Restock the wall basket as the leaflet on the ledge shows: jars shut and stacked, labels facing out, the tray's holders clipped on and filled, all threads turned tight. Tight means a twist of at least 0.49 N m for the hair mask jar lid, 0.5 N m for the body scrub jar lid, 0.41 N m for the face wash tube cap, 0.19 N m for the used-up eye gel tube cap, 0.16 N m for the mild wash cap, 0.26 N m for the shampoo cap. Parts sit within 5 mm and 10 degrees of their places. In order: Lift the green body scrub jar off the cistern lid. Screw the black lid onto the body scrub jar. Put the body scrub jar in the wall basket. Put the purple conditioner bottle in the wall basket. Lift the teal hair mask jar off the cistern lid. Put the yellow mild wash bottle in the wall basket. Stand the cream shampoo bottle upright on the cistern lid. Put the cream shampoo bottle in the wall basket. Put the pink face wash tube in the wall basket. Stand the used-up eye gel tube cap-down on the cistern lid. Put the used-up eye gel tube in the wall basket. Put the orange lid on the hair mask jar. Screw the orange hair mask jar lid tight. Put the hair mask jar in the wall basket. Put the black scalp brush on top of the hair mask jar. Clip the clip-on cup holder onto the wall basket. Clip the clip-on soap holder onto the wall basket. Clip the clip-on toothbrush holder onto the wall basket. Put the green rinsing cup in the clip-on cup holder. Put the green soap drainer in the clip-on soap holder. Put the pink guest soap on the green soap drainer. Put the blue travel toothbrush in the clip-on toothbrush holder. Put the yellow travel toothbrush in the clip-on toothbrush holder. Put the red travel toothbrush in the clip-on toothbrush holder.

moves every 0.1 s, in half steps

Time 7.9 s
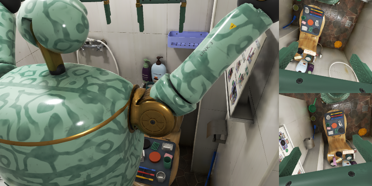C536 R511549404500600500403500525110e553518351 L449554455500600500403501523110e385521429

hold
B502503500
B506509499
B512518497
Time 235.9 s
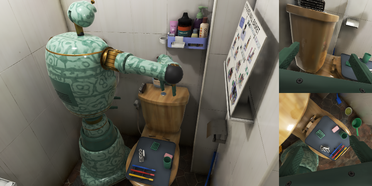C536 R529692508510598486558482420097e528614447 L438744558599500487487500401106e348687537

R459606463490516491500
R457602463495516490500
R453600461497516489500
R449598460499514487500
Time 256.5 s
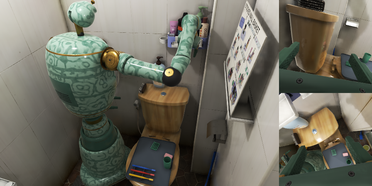C536 R558625516505592539584518448082e525614443 L438743558599500487487501401106e348688537

R482578461488530519500
R478606452485542525500
R486616456483546522500
R491618466484548520500
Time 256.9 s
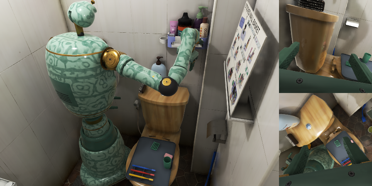C536 R554645507500596529563522426072e520626437 L438743558599500487487501401106e348688537

R496620472484550518500
R501620475485552516500e478540490
R502622478483552514500e481540494
R501622482482554513500e486532498
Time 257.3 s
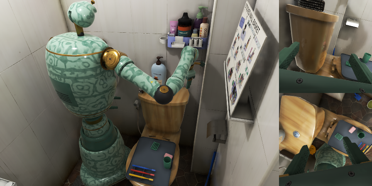C536 R554671502496598518528518406072e515634435 L438744558599500487487501401106e348688537

R499622483482558511500
R497620482481560509500
R493620481479562508500
R489618482475562507500
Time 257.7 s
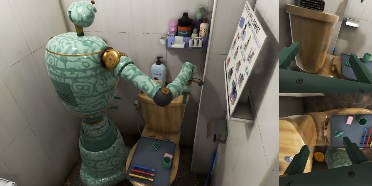C536 R552697498493600505484504401072e515638436 L438744558599500487487501401106e348688537

R483616480472564504500e519510528
R474614474468566501500e508532529
R465610469467564499500e497550530
R454604464464562496500e489560530
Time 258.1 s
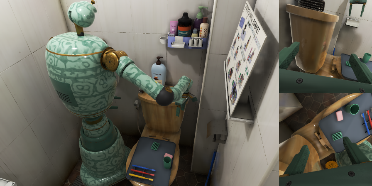C536 R546722492488598486441482422072e517643442 L438744558599500487487501401106e348688537

R445600459460558493500e481564530
R439594453458552488500e474562526
R436588446457546481500e469560522
R436586440459538476500e462556516
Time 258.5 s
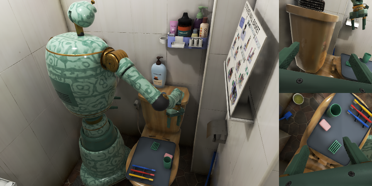C536 R534743482486591461414469459072e512657448 L438744558599500487487501401106e348688537

R439582437462530472500e456554514
R447582433468520468500
R455584431473512465500
R467584432480504467500
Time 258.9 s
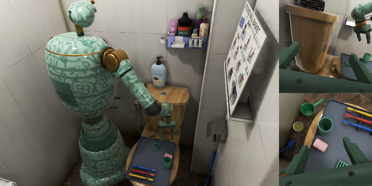C536 R522761468498581441404483480072e502668451 L438744558599500487487501401106e348688537

R478582438488496469500
R491564452495494476500
R498542470500494485500
R503520484502496492500
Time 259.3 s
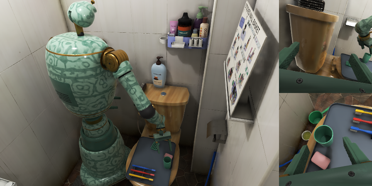C536 R519775458513577437402498478072e495674454 L438743558599500487487501401106e348688537

hold
R500500500
hold
R500500500
hold
R501502496
